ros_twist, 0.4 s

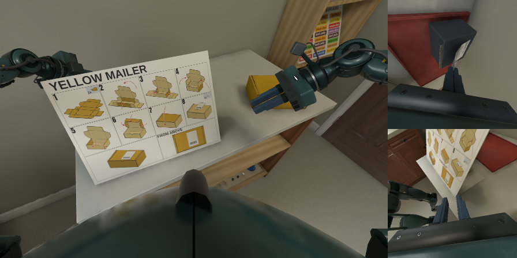R 441 -177 173, 1 76 -65, 100 -2 -1, 20. L 646 372 138, 71 -34 -62, 70 22 68, 0. Base. Head 0 50. Camera 106 0 472, 64 0 -77, 0 -100 0

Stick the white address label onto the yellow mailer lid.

right_twist: {linear: {x: 0.000, y: 0.000, z: 0.000}, angular: {x: 0.00, y: 0.00, z: 0.00}}
right_gripper: {position: 0.020}
left_twist: {linear: {x: -0.003, y: -0.001, z: 0.167}, angular: {x: 0.00, y: 0.01, z: -0.07}}
left_gripper: {position: 0.001}
cmd_vel: {linear: {x: 0.000, y: 0.000}, angular: {z: 0.000}}
head: {pan: 0.00, tilt: 0.00}
